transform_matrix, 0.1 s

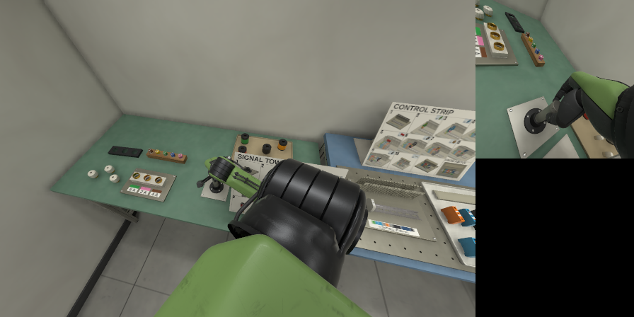R 402 -274 123, 0 0 -100, 90 -44 0, 14, tips 16 27 124, 15 67 125, 6 45 69, -10 42 62. Base. Head -52 54. Camera 95 -58 753, 36 -46 -81, -79 -61 0
matrix: 0.443 0.897 0.001 0.402 0.897 -0.443 0.000 -0.274 0.000 0.001 -1.000 0.123; gripper: 0.014; thumb: 0.016 0.027 0.124; index: 0.015 0.067 0.125; middle: 0.006 0.045 0.069; ring: -0.010 0.042 0.062
base: 0.000 0.000 0.000
head: -0.909 0.942

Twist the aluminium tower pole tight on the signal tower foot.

matrix: 0.443 0.897 0.000 0.402 0.897 -0.443 0.001 -0.274 0.001 -0.001 -1.000 0.123; gripper: 0.015; thumb: 0.006 0.028 0.124; index: 0.025 0.067 0.125; middle: 0.006 0.045 0.068; ring: -0.010 0.042 0.061
head: -0.906 0.942
